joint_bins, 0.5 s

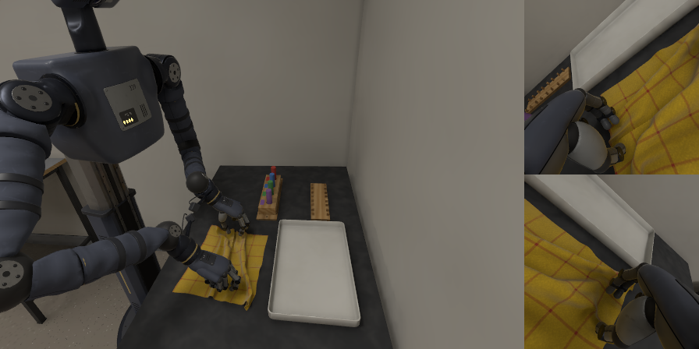R joints 37 48 -92 112 -2 -57 83, 398 -150 31, 1 0 -100, 98 20 1, 44, tips 16 19 124, 23 78 125, 6 78 125, -10 40 65, -21 39 59. L joints -5 17 -52 111 -28 -79 67, 346 64 31, 1 0 -100, -98 -20 -1, 28, tips 15 -25 123, 23 -68 125, 6 -68 124, -10 -40 65, -21 -40 59. Torso joints 823. Camera 714 -588 685, -31 81 -50, 95 32 -7

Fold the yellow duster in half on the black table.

128 124 123 120 123 132 134 141 127 123 128 128 131 128 128 130 128 128 128 128 128 128 128 128 128 128 120 126 135 132 89 127 132 129 128 125 129 128 125 129 128 128 129 128 128 129 128
